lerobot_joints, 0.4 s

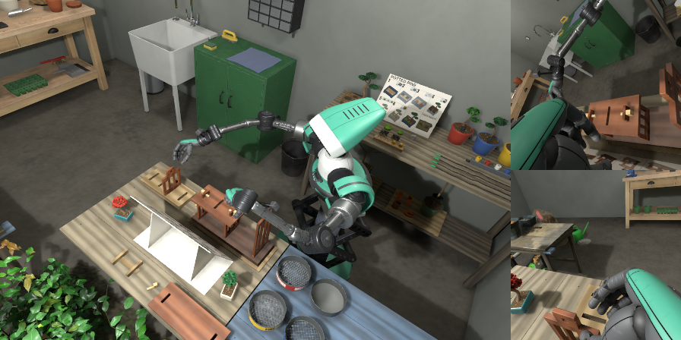R joints 90 40 -71 77 46 -56 100, 759 -194 1013, 47 51 -72, 73 -68 -1, 29, tips 15 25 124, 21 69 125, 4 69 125, -12 69 122, -28 72 109. L joints 106 45 -51 64 112 -109 -68, 546 267 1170, 20 -7 -98, 15 99 -4, 15, tips 15 -26 124, 15 -68 126, 7 -43 74, -10 -41 66, -22 -39 59. Torso joints 203. Base. Camera 681 1010 2112, -18 -70 -69, -98 16 9
{"right_j1.pos": 90.5, "right_j2.pos": 40.4, "right_j3.pos": -70.8, "right_j4.pos": 76.7, "right_j5.pos": 46.5, "right_j6.pos": -56.1, "right_j7.pos": 99.9, "right_grip.pos": 30, "right_thumb_x.pos": 15.0, "right_thumb_y.pos": 25.2, "right_thumb_z.pos": 124.0, "right_index_x.pos": 21.0, "right_index_y.pos": 68.8, "right_index_z.pos": 125.1, "right_middle_x.pos": 4.0, "right_middle_y.pos": 69.0, "right_middle_z.pos": 125.0, "right_ring_x.pos": -12.2, "right_ring_y.pos": 69.0, "right_ring_z.pos": 121.8, "right_little_x.pos": -27.8, "right_little_y.pos": 71.6, "right_little_z.pos": 109.0, "left_j1.pos": 105.7, "left_j2.pos": 45.2, "left_j3.pos": -51.2, "left_j4.pos": 63.5, "left_j5.pos": 112.3, "left_j6.pos": -108.7, "left_j7.pos": -68.5, "left_grip.pos": 15, "left_thumb_x.pos": 15.5, "left_thumb_y.pos": -25.9, "left_thumb_z.pos": 124.0, "left_index_x.pos": 15.3, "left_index_y.pos": -68.0, "left_index_z.pos": 125.6, "left_middle_x.pos": 6.5, "left_middle_y.pos": -43.3, "left_middle_z.pos": 74.3, "left_ring_x.pos": -9.9, "left_ring_y.pos": -40.5, "left_ring_z.pos": 66.2, "left_little_x.pos": -21.5, "left_little_y.pos": -38.8, "left_little_z.pos": 59.4, "t1.pos": 203.4, "forward.pos": 0.0, "left.pos": 0.0, "turn_left.pos": 0.0}

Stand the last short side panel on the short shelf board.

{"right_j1.pos": 89.8, "right_j2.pos": 36.7, "right_j3.pos": -71.5, "right_j4.pos": 72.9, "right_j5.pos": 42.2, "right_j6.pos": -56.1, "right_j7.pos": 103.7, "right_grip.pos": 30, "right_thumb_x.pos": 15.0, "right_thumb_y.pos": 24.6, "right_thumb_z.pos": 124.2, "right_index_x.pos": 20.9, "right_index_y.pos": 68.0, "right_index_z.pos": 125.2, "right_middle_x.pos": 4.3, "right_middle_y.pos": 69.3, "right_middle_z.pos": 125.6, "right_ring_x.pos": -12.3, "right_ring_y.pos": 69.7, "right_ring_z.pos": 121.9, "right_little_x.pos": -27.7, "right_little_y.pos": 71.8, "right_little_z.pos": 108.9, "left_j1.pos": 111.0, "left_j2.pos": 44.8, "left_j3.pos": -51.2, "left_j4.pos": 57.7, "left_j5.pos": 108.1, "left_j6.pos": -109.9, "left_j7.pos": -65.0, "left_grip.pos": 16, "left_thumb_x.pos": 15.4, "left_thumb_y.pos": -25.9, "left_thumb_z.pos": 124.0, "left_index_x.pos": 16.0, "left_index_y.pos": -68.6, "left_index_z.pos": 125.6, "left_middle_x.pos": 6.5, "left_middle_y.pos": -43.5, "left_middle_z.pos": 73.7, "left_ring_x.pos": -10.0, "left_ring_y.pos": -40.5, "left_ring_z.pos": 65.9, "left_little_x.pos": -21.1, "left_little_y.pos": -39.1, "left_little_z.pos": 58.8, "t1.pos": 203.4, "forward.pos": 0.0, "left.pos": -0.1, "turn_left.pos": 0.0}
